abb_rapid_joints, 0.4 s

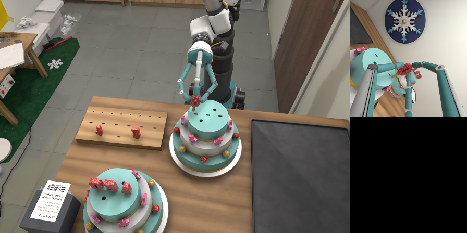R joints 127 -7 -145 122 -161 86 32, 654 3 1077, 99 13 -9, 16 -83 53, 26, tips 0 -21 199, 14 8 198, -18 11 199. Torso joints 368. Base. Camera 1144 103 1638, -58 -19 -79, -27 96 -4
MoveAbsJ [126.6,-7.1,-145.3,121.5,-160.6,86.4,32.5], vmax, fine, tool0;
g_MoveTo 26.4;
Set_thumb [0.0,-21.5,198.9];
Set_index [14.3,8.2,197.8];
Set_middle [-17.8,10.5,199.2];
Set_torso [367.8];
Set_base [0.0,0.0,0.0];

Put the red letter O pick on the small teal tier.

MoveAbsJ [126.3,-7.1,-145.3,121.3,-160.9,86.3,32.4], vmax, fine, tool0;
g_MoveTo 11.2;
Set_thumb [0.0,-17.1,197.9];
Set_index [12.7,6.9,197.4];
Set_middle [-13.4,5.0,197.2];
Set_base [0.1,-0.2,0.0];
